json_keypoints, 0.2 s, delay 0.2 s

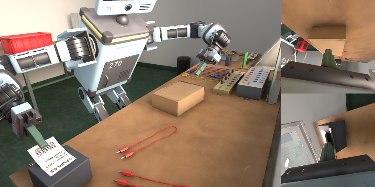R 454 -601 103, 85 11 -51, -51 -7 -86, 0. L 516 158 134, -24 -63 -74, 93 -37 1, 0. Base. Camera 978 -711 445, -65 64 -40, 71 70 -5
{"right": {"points": [352.0, -614.8, 165.1, 459.1, -600.8, 111.9, 448.9, -602.2, 94.8]}, "left": {"points": [544.8, 233.0, 223.4, 525.6, 154.1, 134.5, 507.0, 161.4, 134.2]}, "base": [0.0, 0.0, 0.000]}

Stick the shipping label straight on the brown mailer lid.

{"right": {"points": [368.1, -613.6, 215.7, 475.2, -599.6, 162.4, 464.9, -601.1, 145.1]}, "left": {"points": [544.5, 232.9, 223.4, 525.3, 154.0, 134.5, 506.7, 161.3, 134.2]}, "base": [0.2, 0.0, 0.000]}
